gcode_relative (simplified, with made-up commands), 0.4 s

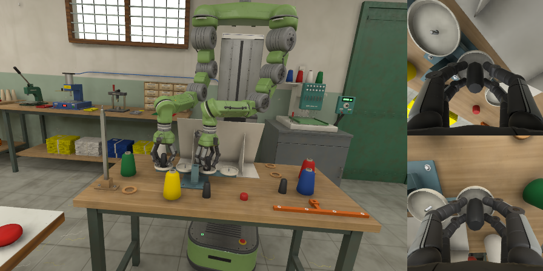R 428 -284 77, 0 0 -100, 12 -99 0, 26, tips 18 -21 147, 18 21 146, -18 21 146, -18 -21 146. L 400 -86 81, 0 0 -100, -80 60 0, 26, tips 18 21 147, 18 -21 147, -18 -21 146, -18 21 147. Base. Camera 1307 55 452, -95 -17 -25, -19 98 6

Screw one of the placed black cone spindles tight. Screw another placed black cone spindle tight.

T1 G91 G1 X-0.3 Y-0.3 Z-0.4 A0.0 B0.1 C1.4 S21.1
T1 M100 (thumb) -0.1 4.5 0.1
T1 M100 (index) 0.0 -3.7 -0.1
T1 M100 (middle) 0.0 -3.6 -0.2
T1 M100 (ring) 0.0 3.4 0.1
T2 G91 G1 X-0.1 Y-0.3 Z0.5 A0.0 B0.0 C1.0 S20.4
T2 M100 (thumb) 0.0 -4.2 -0.2
T2 M100 (index) 0.0 3.9 0.0
T2 M100 (middle) 0.0 2.9 0.0
T2 M100 (ring) 0.0 -4.3 0.0
